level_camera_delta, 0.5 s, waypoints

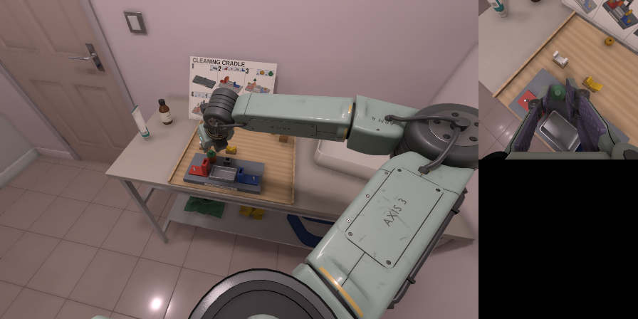R -92 471 486, -23 87 44, 89 0 46, 26. Camera 569, 0 74 67, 100 0 0

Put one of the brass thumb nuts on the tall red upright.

R520483562497463478520
